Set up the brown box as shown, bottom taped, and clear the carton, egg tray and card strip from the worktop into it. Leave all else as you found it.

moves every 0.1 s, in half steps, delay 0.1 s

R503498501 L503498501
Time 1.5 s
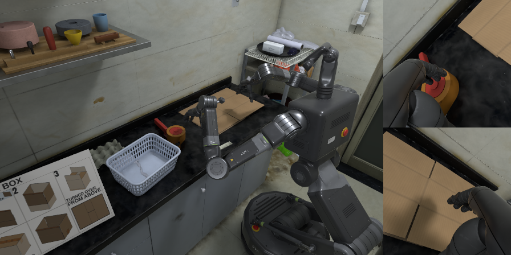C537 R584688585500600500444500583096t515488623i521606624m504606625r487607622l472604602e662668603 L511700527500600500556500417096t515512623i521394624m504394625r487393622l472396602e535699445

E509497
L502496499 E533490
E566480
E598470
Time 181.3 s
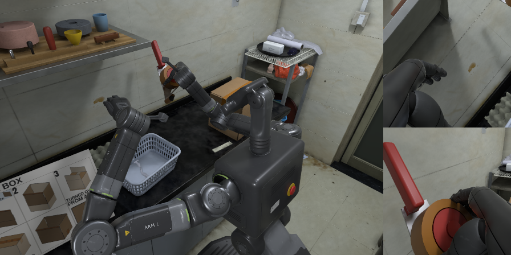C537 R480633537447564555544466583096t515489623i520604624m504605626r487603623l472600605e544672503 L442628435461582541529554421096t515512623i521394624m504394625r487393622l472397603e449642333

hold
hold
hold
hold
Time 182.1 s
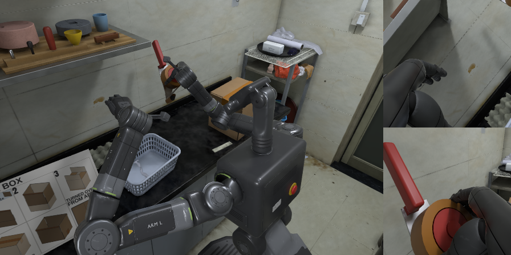C537 R481633537447564555544466583096t515489623i520604624m504605626r487603623l472600605e544672503 L442628436460582541529554421096t515512623i521394624m504394625r487393622l472397603e450642332

hold
hold
hold
hold
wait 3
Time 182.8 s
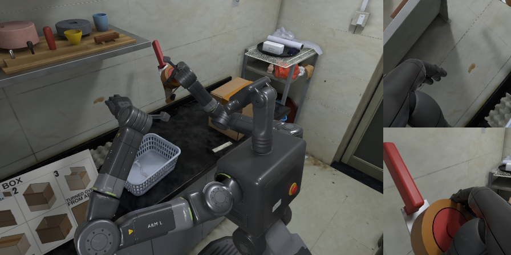C537 R481633537447564555544466583096t515489623i520604624m504605626r487603623l472600605e544672503 L442628436460582541529554421096t515512623i521394624m504394625r487393622l472397603e450642332

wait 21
Ri497480504m502479501
hold
hold
hold
hold
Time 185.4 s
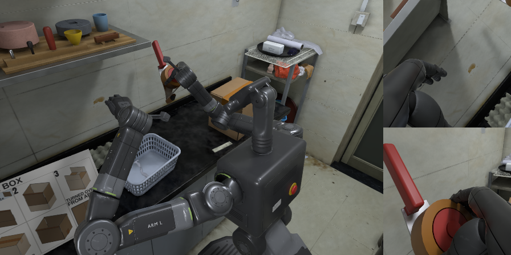C537 R481633537447564555544466583096t515489623i520605624m503605626r487603623l472600605e544672503 L442628436460582541529554421096t515512623i521394624m504394625r487393622l472397603e450642332

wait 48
R503538503494500495500
R503580506488500489500
R503600508485500486500t498535501i498478503m503479500r502491502
R503598508487500488500e518552495
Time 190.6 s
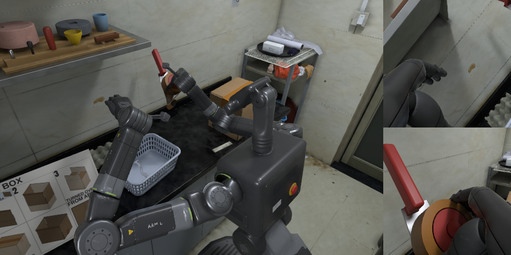C537 R481645538450570551542468585096t515489623i520605624m503605626r487603623l472600605e545677502 L442628436460582541529554421096t515512623i521394624m504394625r487393622l472397603e450642332

R503598506487500488500e518548495
R503596506485500486500e515546492
R502596507485500486500e515542490
R502594507485500486500e514538488
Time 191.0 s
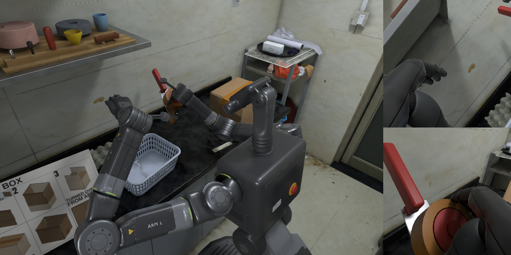C537 R481670539459581542539474588096t514492623i520604624m503605626r487604623l472600605e550691501 L442628436460582541529554421096t515512623i521394624m504394625r487393622l472397603e450642332

R503586506484502485500e508530488
R502582504481500482500e502522489
R500570503480500481500e497510489
R501560501477500478500e491500492
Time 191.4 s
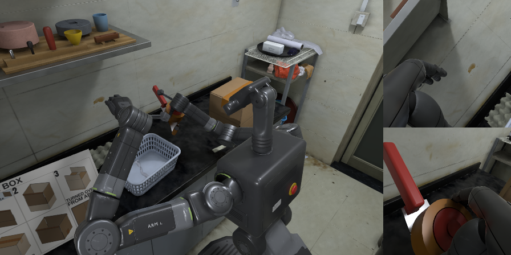C537 R481689540471591530536481591096t515491623i520605623m503606626r487604623l472600605e551696498 L442628436460582541529554421096t515512623i521394624m504394625r487393622l472397603e450642332

R504554501475500477500e487492493
R503552500475500477500e486488495
R501552499475500477500e489478503
R503552500477500478500t499533501e490476505
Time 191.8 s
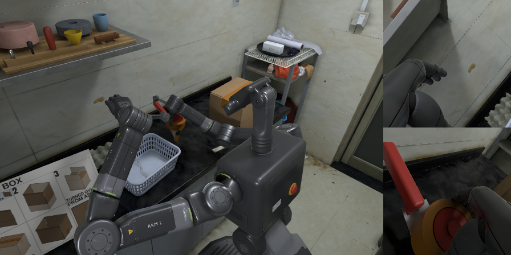C537 R481703539488599512534492594096t515492623i520604623m504606626r487604623l472600605e548693497 L442628436460582541529554421096t515512623i521394624m504394625r487393622l472397603e450643332

R503548503481500482500e490484499
R503548500485500486500e493490499
R503544500491500492500e500496503
R503538500496500496500e504504501
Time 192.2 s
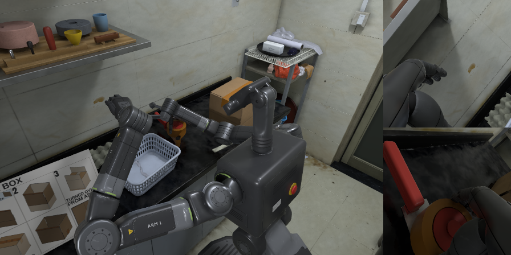C537 R482714539499600501533499594096t517491623i521605623m503606626r487604623l472600605e547691498 L442628436460582541529554421096t515512623i521394624m504394625r487393622l472397603e450642332

R503536500
R503530500
R503522500
R503518500t497534501i498478504
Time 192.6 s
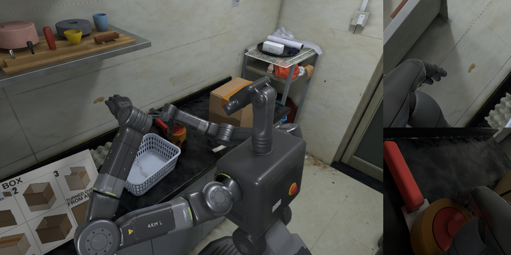C537 R482722539500600500533500594096t517491623i521605623m503606626r488604623l472600605e548694497 L442628436460582541529554421096t515512623i521394624m504394625r487393622l472397603e450643332

R503508500
R503506500
hold
hold
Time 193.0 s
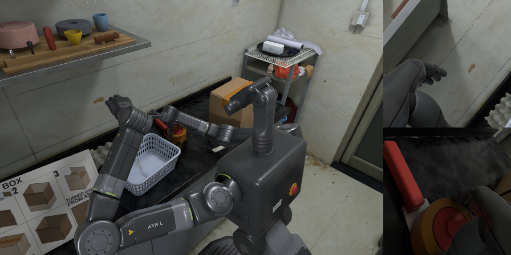C537 R482722539500600501533499594096t517491623i520605623m503606626r488604623l472600605e548694497 L442628436460582541529554421096t515512623i521394624m504394625r487393622l472397603e450642332

hold
hold
hold
Rt496534501
hold
hold
hold
hold
hold
hold
hold
hold
hold
hold
hold
hold
hold
hold
hold
hold
Rt495534501i499477504
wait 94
R503502500
Rt496526502i499483504m502483501r502493501l500501500
R503500500t498508502i499494502m501494501r501498501
Rt500499500i500501500m500501500r500501500
Rt500499500i500501499m500501499r500501499
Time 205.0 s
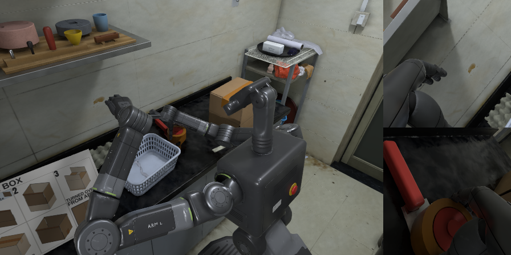C537 R482722539500600501534499594096t516490623i521606623m504607626r488605623l472600604e548694497 L442628436460582541529554421096t515512623i521394624m504394625r487393622l472397603e450642332

Rt500500501i500501499m500502499r500502499l500501499
Rt500499500i500501498m500502498r500503498l500502499
R503500500t500497499i500505497m500504497r500505497l500505497
Rt499495497i500508496l500507496
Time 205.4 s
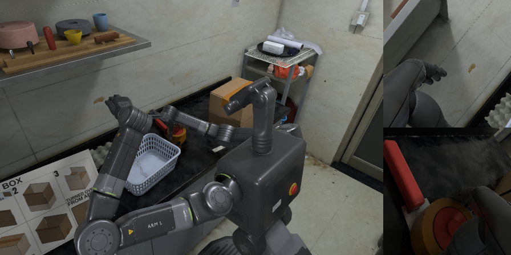C537 R482722539500600500533500594096t516486622i521608621m503610624r488608621l472602603e548694497 L442628436460582541529554421096t515512623i521394624m504394625r487393622l472397603e450643332

Rt499493496i500508496m501504497r500504498l500506496
Rt499491494i500511493m501508494r500508495l500511492
Rt498491494i500511492m500510493r500509494
Rt498494496i500507495m500506496r500508494
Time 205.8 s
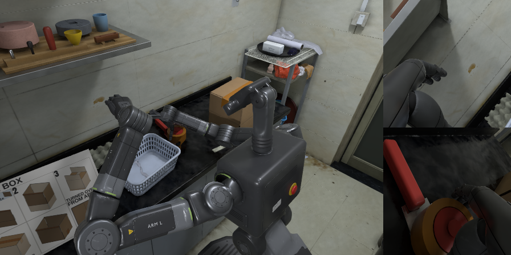C537 R482723539500600500533500594096t515477617i521620615m504617619r488615617l472612597e548694497 L442628436460582541529554421096t515512623i521394624m504394625r487393622l472397603e450642332

R503492500t500497498i500502499l499504496
R503470500t501499499i500498502
R503446500501500501500i500496503
R503436500504500504500i500496503
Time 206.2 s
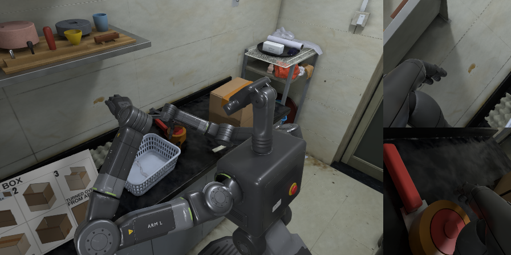C537 R482717539500600501533500594096t515473614i521623613m504621616r487621612l472615594e547692498 L442628436460582541529554421096t515512623i521394624m504394625r487393622l472397603e450642332

R504436498507500507500
R504434498513500512500e498500496
R506434497519500518500e500518486
R505436494522500523500e505522491
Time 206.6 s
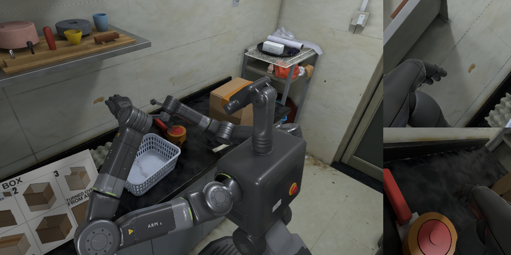C537 R482703539490599510533494594096t515473614i521620615m504621616r487621612l472615594e548692497 L442628436460582541529554421096t515512623i521394624m504394625r487393622l472397603e450642332

R506436497525500523500
R506434497526500525500
R507432496526500525500
R508426491525498523500
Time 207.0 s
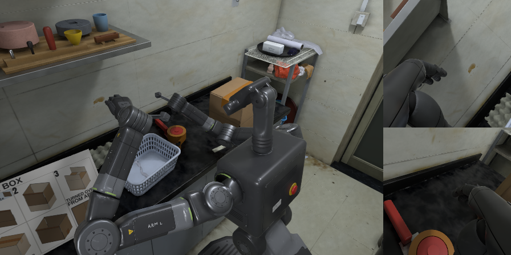C537 R482690539475593526535484592096t515473614i521620615m504621616r487621612l472615594e550695498 L442628436460582541529554421096t515512623i521394624m504394625r487393622l472397603e450642332

R510416490525498520500
R512404490522496518500
R515396487522496515500e498468520
R515394484522496515500e496462521
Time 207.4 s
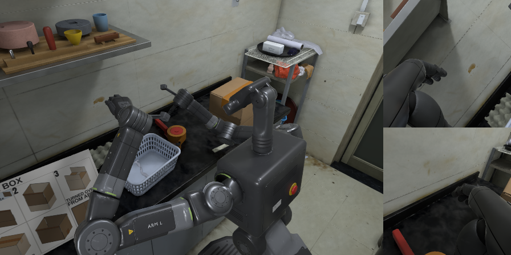C537 R484668537460581542536472589096t515473614i521620615m504621616r487621612l472615594e551691501 L442628436460582541529554421096t515512623i521394624m504394625r487393622l472397603e450643332

R515394484522496515500e495460517
R517392485522494515500e493458516
R515400487520494514500e493460513
R511438491513496510500e496476507
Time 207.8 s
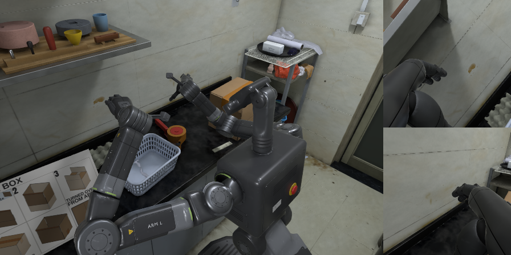C537 R486646534450569553537462585096t515473614i521620615m504621616r487621612l472615594e549682505 L442628436460582541529554421096t515512623i521394624m504394625r487393622l472397603e450643332

hold
hold
hold
hold
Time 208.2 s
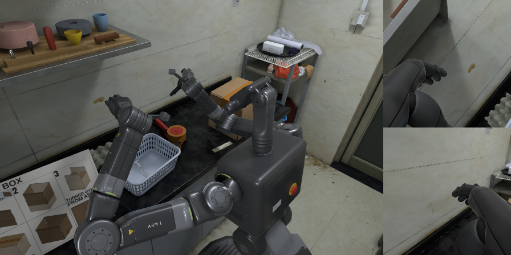C537 R486643534448567554537461584096t515473614i521620615m504621616r488621612l472615594e549681505 L442628436460582541529554421096t515512623i521394624m504394625r487393622l472397603e450642332

hold
R501498499
hold
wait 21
B497497500
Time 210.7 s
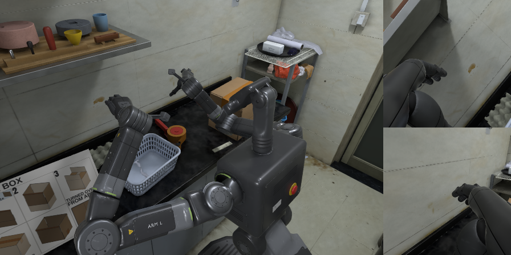C537 R486643534448567554537461584096t515473614i521620615m504621616r488621612l472615594e549681505 L442628436460582541529554421096t515512623i521394624m504394625r487393622l472397603e450642332

B489488500
B480476501
B471467501
R516496501 B467462501
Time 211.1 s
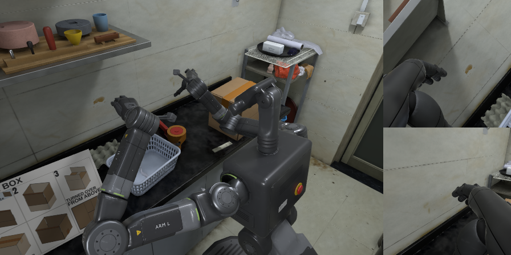C537 R494643534448567554536460584096t515473614i521620615m504621616r488621612l472615594e556681506 L450628436461582541529554421096t515512623i521394624m504394625r487393622l472397603e457642333

B468463500
B473469501
B483481501
B493492500
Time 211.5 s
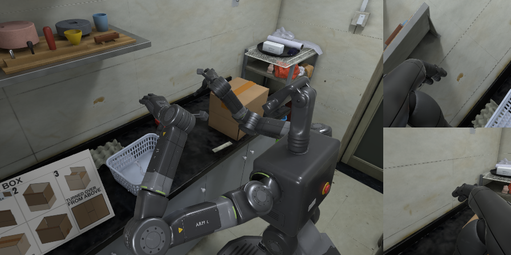C537 R517643535448567553536461585096t515473614i521620615m504621616r488621612l472615594e578681506 L474627437460582541529554421096t515512623i521394624m504394625r487393622l472397603e480643333

B500494500
B501486500
B501475500
B500465500
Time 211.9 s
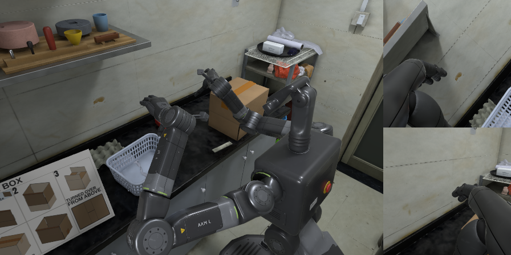C537 R516643537449567554536460584096t515473614i521620615m504621616r488621612l472615594e581681508 L473629439461582541530554421096t515512623i521394624m504394625r487393622l472397603e482643335

B500456500
B500449500
B500444501
B500439501
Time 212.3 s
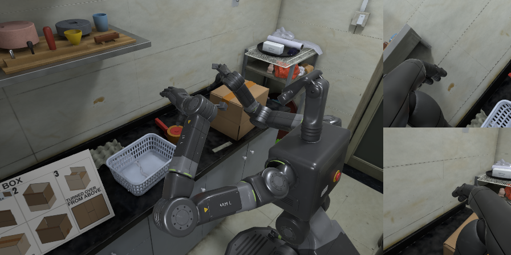C537 R535643554448567553536461584096t515473614i521620615m504621616r488621612l472615594e599681526 L492628456460582541529554421096t515512623i521394624m504394625r487393622l472397603e500642353

B500436500
B500433500
B500432501
B500432501
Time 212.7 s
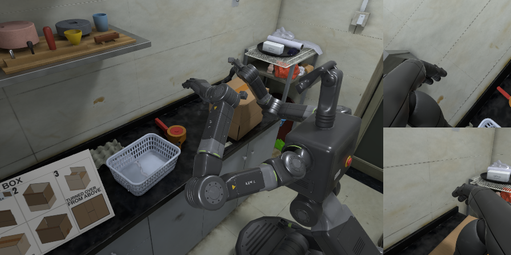C537 R556643574448567553536461585096t515473614i521620615m504621616r488621612l472615594e619681546 L513628476460582541529554421096t515512623i521394624m504394625r487393622l472397603e521642372

B500436500
B500441500
R498498496500500500500 B499445500
R500502506 B498452499
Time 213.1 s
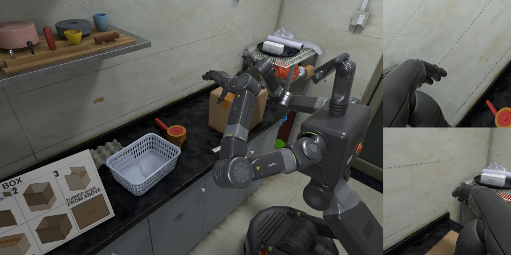C537 R574643591448567553536460585096t515473614i521620615m504621616r488621612l472615594e638681564 L532628493460582541530554421096t515512623i521394624m504394625r487393622l472397603e540642390

B500460500
B501468501
B500478501
B500489500
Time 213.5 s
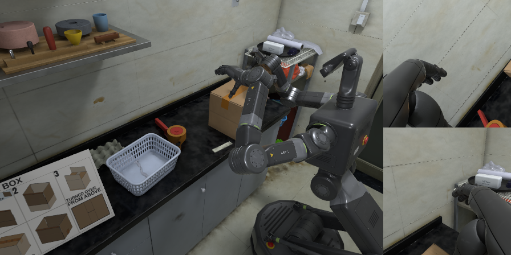C537 R586643603448567553536461585096t515473614i521620615m504621616r488621612l472615594e649681574 L543628505460582541529554421096t515512623i521394624m504394625r487393622l472397603e551643400

hold
hold
hold
hold
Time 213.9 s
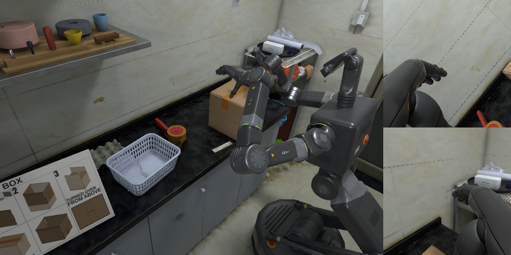C537 R585643603448567553536461585096t515473614i521620615m504621616r488621612l472615594e649681575 L543628504460582541529554421096t515512623i521394624m504394625r487393622l472397603e551643401

hold
R507498501
hold
hold
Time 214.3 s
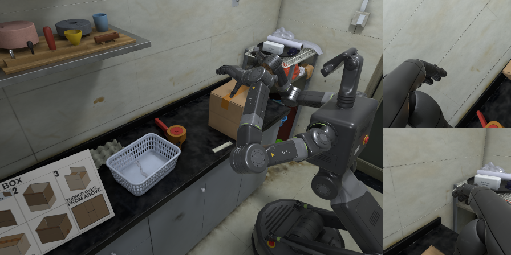C537 R586643603448567553536461585096t515473614i521620615m504621616r488621612l472615594e649681575 L543628505460582541529554421096t515512623i521394624m504394625r487393622l472397603e551642401

hold
hold
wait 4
Rt505503502i500502499m500501500
Rt533523507i501508495m500505499r500502500
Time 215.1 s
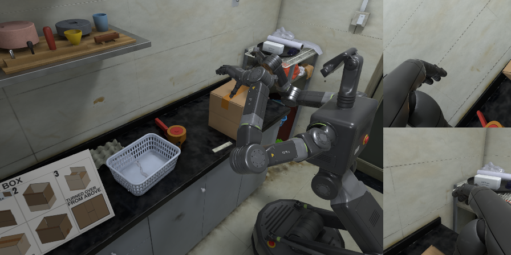C537 R586643603448567553536461585096t516473614i521621615m504621616r488621612l472615594e649681575 L543628505460582541529554421096t515512623i521394624m504394625r487393622l472397603e551642401

Rt558553499i503512493m500515497r499505498l498502499
Rt558581480i504514490m500523493r497515492l494505496
Rt526593461i504515486m500525487r496517490l491506493
Rt486581460r496516489l491503496
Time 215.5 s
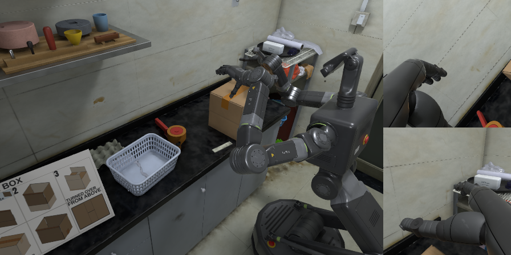C537 R586643603448567553536461585073t585554599i525637603m504646608r485636605l466619591e649681575 L543628505460582541529554421096t515512623i521394624m504394625r487393622l472397603e551642401

Rt478548473l494503496
Rt480521491i501502498r499504496
Rt488507498
Rt492503501l499500499
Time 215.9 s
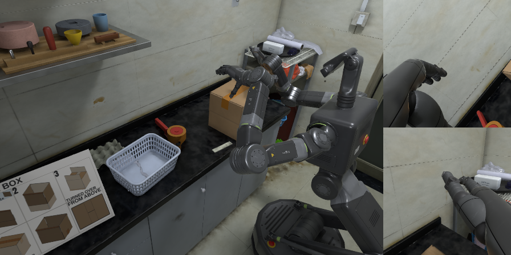C537 R586643603448567553536461585031t561602574i527644596m504653602r482645598l461620589e649681575 L543628505460582541529554421096t515512623i521394624m504394625r487393622l472397603e551642401

hold
Rt498501501
Rt501500500l499505494 Lt502499501i500499500
Rt499500500l499505494 Lt522487503i501491496m500495499r500499500
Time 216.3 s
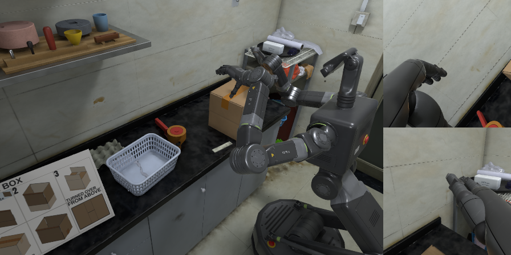C537 R586643603448567553536461585030t556604574i527643597m504653602r482645597l461618591e649681575 L543628505460582541529554421096t515512623i521394624m504394625r487393622l472397603e551642401

Lt551457495i502480490m500483496r499490497l498496498
Rt499500500 Lt557428476i505465476m500468489r498480491l494491494
Lt531412457i505469475m500466485r496475486l490485487
Lt493425457i503483484m500473482r496475482l490485486
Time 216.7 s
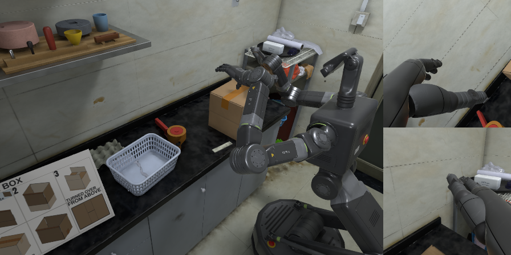C537 R586643603448567553536461585029t555604574i527643597m504653602r482645597l460620589e649681575 L543628505460582541529554421076t574458611i525367608m504368618r486378616l468390599e551642401

Lt479455473m500488489l494492491
Lt482480488i500499498m500494493r499491491l498497496
Lt491493496m500497496r499496495l499498497
R506498500499498501500 L503498503501500496500t495498500
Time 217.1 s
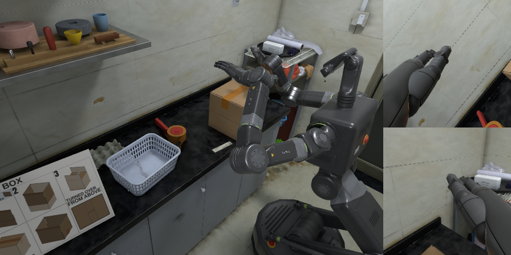C537 R586643603448567553536461585030t555604574i527643597m504653602r482645597l460620589e649681575 L543628505460582541529554421029t558397574i526357597m504348603r483356599l461379587e551642401

R513496501493492507500 L505502513507496484500
R520496502488486513500 L506504522511492471500t499500500
R521496504483484515500 L508506527513492466500
R520498502485486513500 L508506527513492466500
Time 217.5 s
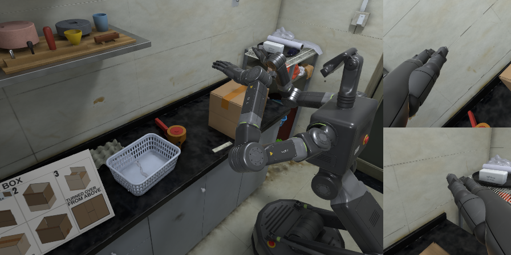C537 R588643603439567543531471590030t555604574i527643597m504653602r482645597l460620588e651684575 L544629509473585546542553426029t555397575i526357597m504347602r482355597l460377585e550642404

R520496502485486513500 L506506525515492467500
R520496502486484514500 L508506524515492467500
R520498502485484516500e513514504 L508506524513492466500
R521498504483484515500e519508512 L508506527513492466500
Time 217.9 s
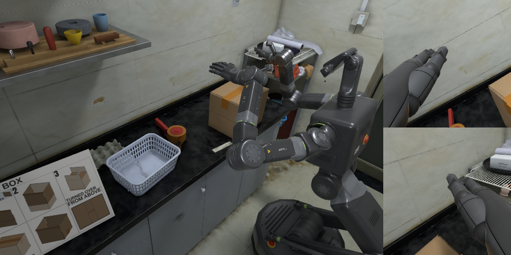C537 R591643603429564529524482596030t555604574i527643597m504653602r482645597l460620588e652687575 L545631514490584553558548434029t555396575i526357597m504347602r482355597l460377585e549642405

R521496504485486513500e524504518 L508506527515492467500
R520498502485484513500e529504519 L506508525515492467500
R520498502486484514500e532506519 L508508524513492466500
R520498502486484514500e532506519 L508508524513492466500
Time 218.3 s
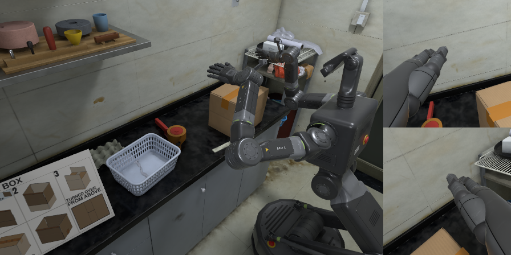C537 R595642603419558512512497599030t555604574i527643597m504653602r482645597l460621588e659689579 L547633520510578562574536443029t555396575i526357597m504347602r482355597l460377585e548643408

R520498502483484515500e533506518 L506508525513492466500
R520498502483484515500e534506516 L506508525513492466500
R520496502485486513500e531508513 L509508525515492467500
R520498502485486513500l500502497e520514505 L508510524513490469500
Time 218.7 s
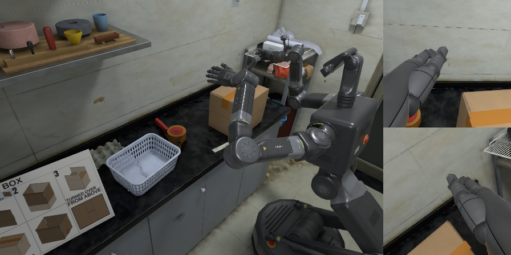C537 R598642603414551497501508600030t555604574i527643597m504653602r482645597l460621588e664690582 L548635526523568570584523450029t555396575i526357597m504347602r482355597l460377585e547644410

R520498502486484514500 L508510524512490467500
R518500504486484514500 L509510525513492466500
R517498502485484513500 L509510525515492467500
R518500501485484513500 L509510525515492467500e496506507
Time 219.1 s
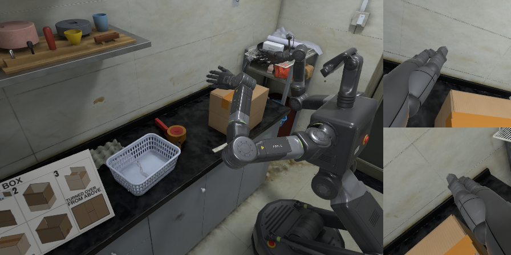C537 R602641603410539480487520597030t555604574i527643597m504653602r482645597l461621588e668694582 L550637532534551579591503458029t555396575i526357597m504347602r482355597l460377585e545647413

R518500501483484515500e520516500 L509510525513492466500e496504510
R517498502483484515500e528514505 L509510525513492466500
R518498504486486514500e518514501 L509510525513492466500
R517500502486486514500 L509512525515492467500
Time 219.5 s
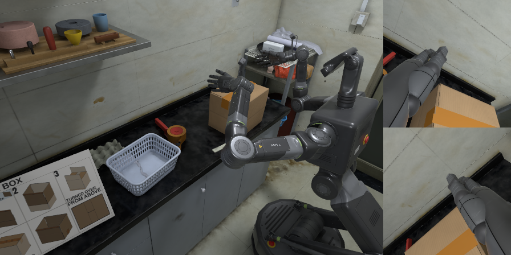C537 R605641603410527466473529592030t555604574i527643597m504653602r482645597l461621588e672697582 L552639538540533585591483463029t555396575i526357597m504347602r482355597l460377585e544648415

R516506498486484514500 L510514524513492469500
R514514497489486514500 L512524522514492474500
R511534491495492511500 L516542518514492483500
R507556484500498511500 L520562514511492491500
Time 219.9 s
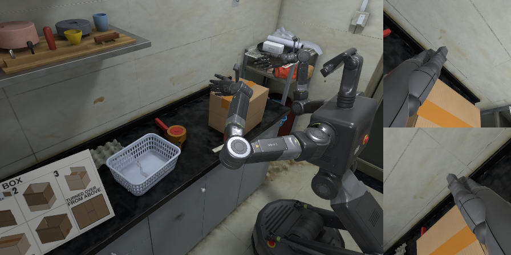C537 R607643602412515456462533587030t555604574i527643597m504653602r482645597l461621588e672701579 L553643543540517590589470466029t555396575i526357597m504347602r482355597l460377585e543651418

R502580480506502511500e548584444 L524582509510492501500
R499596477510506513500e565592432 L527596506512492508500
R498602473512506511500e567588418 L530600506510494513500e503584511
R499604472512506511500e574578413 L530602506510494515500e512610514
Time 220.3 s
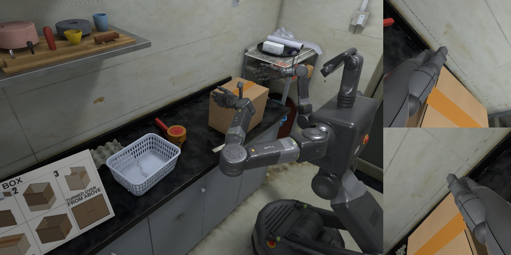C537 R607664597409510459462524589030t555604574i527643597m504653602r482645597l461621588e685723563 L559664546534511593592476469029t555397575i526357597m504347602r482355597l460377585e543666420

R497604472513508512500e590564417 L528604505512492514500e523624514
R498592476512508508500e579548426 L526592502509492511500e533618509
R501550484506504506500e540522455 L516550501
R503512494 L506514500503498503500
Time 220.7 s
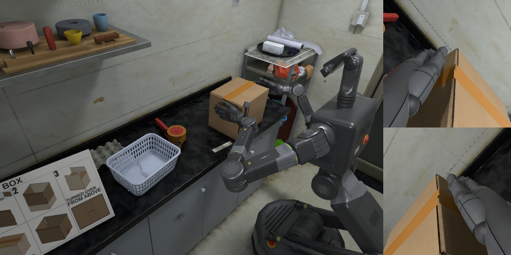C537 R606682593407507464465515593030t555604574i527643597m504653602r482645597l461621588e698732550 L563682546530508595595485472029t555397575i526357597m504347602r482355597l460377585e547685422

hold
hold
hold
hold
R500496500 L501498499
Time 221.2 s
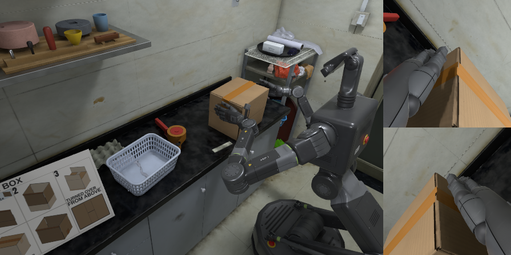C537 R606683593407507464465515593030t555604574i527643597m504653602r482645597l461621588e700733548 L563682546529507595595486472029t555397575i526357597m504347602r482355597l460377585e549688422

L500498500
hold
hold
R496498490 L510498507
